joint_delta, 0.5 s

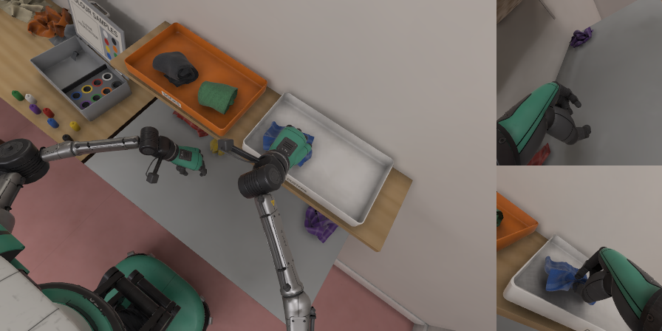R joints 116 39 -89 91 53 -66 60, 674 -126 388, 41 -1 -91, 91 -1 41, 0, tips 12 37 123, 17 53 125, 7 45 63, -10 43 56, -22 42 51. L joints 68 46 -64 99 76 -57 -10, 545 95 105, 1 -3 -100, -57 82 -3, 25, tips 15 -19 124, 15 -74 125, 7 -44 75, -10 -40 66, -22 -39 59. Torso joints 220. Base. Camera 322 -179 978, 38 15 -91, 58 -81 11

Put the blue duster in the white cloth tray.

R498500501501510494496500t504500499i501501497m500498505r500499504l501498504 L500500500500500500500501t500500500i500500500m500500500r500500500l500500500 B500500500
